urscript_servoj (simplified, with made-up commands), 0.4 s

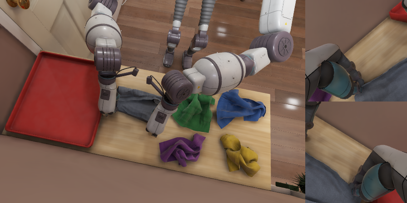R joints 61 39 -21 100 30 -82 29, 811 -352 24, -1 0 -100, 99 -13 -1, 0, tips 18 51 153, 30 59 154, 6 61 154. L joints 93 9 -67 77 33 -74 47, 862 -160 27, -1 0 -100, -97 25 1, 0, tips 22 -50 154, 34 -63 155, 7 -61 155. Torso joints 399. Base. Camera 980 -177 765, -29 -1 -96, -14 99 3
right: servoj([1.0718, 0.6839, -0.3652, 1.7377, 0.5276, -1.4244, 0.5087])
right: rq_move(255)
right: set_thumb([0.018, 0.051, 0.153])
right: set_index([0.030, 0.059, 0.154])
right: set_middle([0.006, 0.061, 0.154])
left: servoj([1.6226, 0.1556, -1.1750, 1.3468, 0.5786, -1.2966, 0.8226])
left: rq_move(255)
left: set_thumb([0.022, -0.050, 0.154])
left: set_index([0.034, -0.063, 0.155])
left: set_middle([0.007, -0.061, 0.155])
set_torso([0.399])
set_base([0.000, 0.000, 0.0000])

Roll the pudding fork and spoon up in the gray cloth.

right: servoj([1.0779, 0.6966, -0.3555, 1.7667, 0.5516, -1.4447, 0.4953])
right: set_thumb([0.024, 0.077, 0.142])
right: set_index([0.028, 0.044, 0.147])
right: set_middle([0.007, 0.053, 0.150])
left: servoj([1.6344, 0.1647, -1.1641, 1.3931, 0.5821, -1.3412, 0.8311])
left: set_thumb([0.025, -0.079, 0.142])
left: set_index([0.029, -0.046, 0.147])
left: set_middle([0.007, -0.052, 0.150])
set_base([0.000, 0.000, 0.0004])
